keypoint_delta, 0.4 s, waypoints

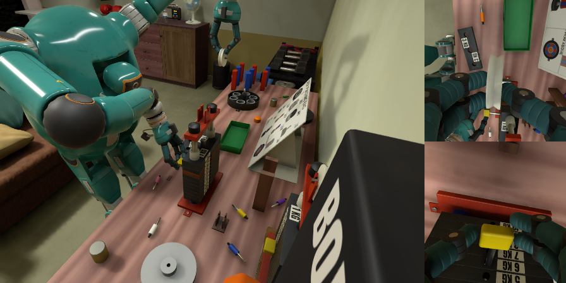R -94 520 583, 39 91 -16, 17 10 98, 32, tips 0 -25 146, 12 22 146, -12 26 147. L 49 211 824, -3 100 1, 92 3 -38, 9, tips 0 12 145, 12 -14 146, -12 -14 146. Base. Camera 623, 3 60 80, 100 -4 0

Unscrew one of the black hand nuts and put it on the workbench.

R501432499466515509510495502t500500500i500502501m500499500 L500500500492499503508500497t500486493i500512495m500512495 B500500500
